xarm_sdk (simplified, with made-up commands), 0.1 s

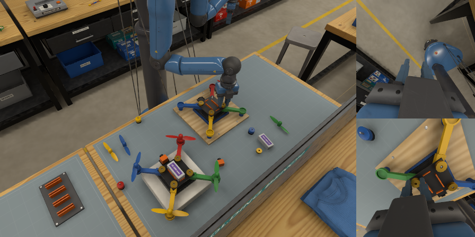R 350 -213 883, 0 0 -100, -83 -55 0, 23. L 191 480 910, 0 0 -100, 18 -98 0, 33. Base. Camera 437 -993 1720, -23 58 -78, 93 38 0
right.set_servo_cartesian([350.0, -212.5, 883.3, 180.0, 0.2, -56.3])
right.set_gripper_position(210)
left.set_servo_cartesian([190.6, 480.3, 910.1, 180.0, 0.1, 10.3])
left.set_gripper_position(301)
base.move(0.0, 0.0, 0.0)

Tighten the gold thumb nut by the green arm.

right.set_servo_cartesian([350.3, -213.4, 883.1, 180.0, 0.2, -83.4])
right.set_gripper_position(156)
left.set_servo_cartesian([190.7, 480.2, 910.1, 180.0, 0.1, 10.3])
